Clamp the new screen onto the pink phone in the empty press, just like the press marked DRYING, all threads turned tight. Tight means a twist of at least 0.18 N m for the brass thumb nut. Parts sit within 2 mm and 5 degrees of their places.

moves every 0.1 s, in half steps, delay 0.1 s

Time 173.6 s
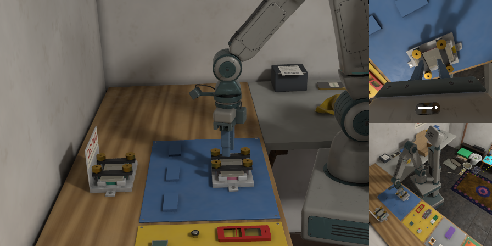C522 R520655570499600499511501599035e585536567

R519500518503384500500
R519500518502386501500
R522500517500386500500
R520500516500384500500
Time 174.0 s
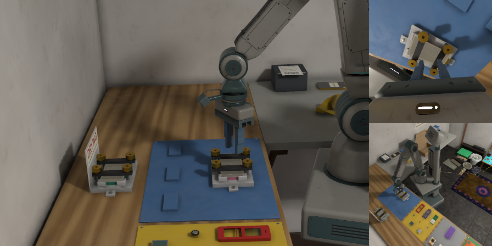C522 R524655573499600500442500581035e588536567

R520500516500384500500
R520500516500384500500
R518500516500384500500
R516502515502386501500
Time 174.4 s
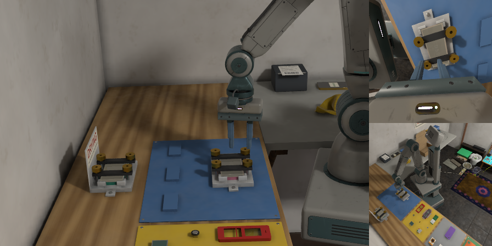C522 R528655576500600499401500511035e591535567

R514504511502386501500
R508514506500390500500
R505524504500402500500
R502526501500428500500
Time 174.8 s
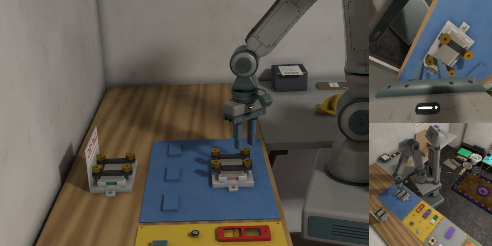C522 R531656579500600499425499434035e592535567

R502520501500456500500
R499510502500480500500
hold
hold
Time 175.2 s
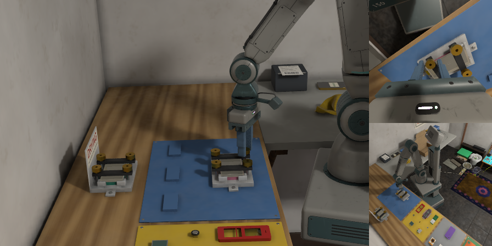C522 R531661579500600499454499411035e588536568

hold
R500500500500548500480
R500500500500594500500
R500500500500614500500
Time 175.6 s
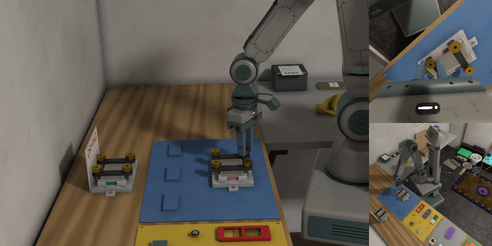C522 R531660579500600499428499431025e588536568

R501500498500616500500
R500500497500618500500
R500500497500618500500
R498500499498616499500
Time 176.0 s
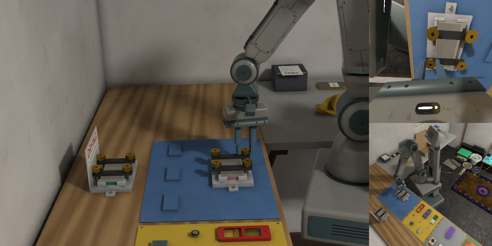C522 R531661579499600500400499509025e589536568

R498500499498616499500
R498500499498618499500
R498500499500618500500
R498500499500616500500
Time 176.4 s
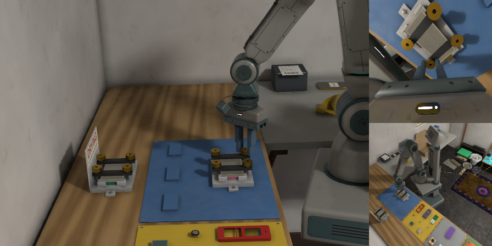C522 R531661579500600500433500574025e588536568

R498500499500616500500
R498500499500618500500
R498500499499618502500
R498500499499616502500
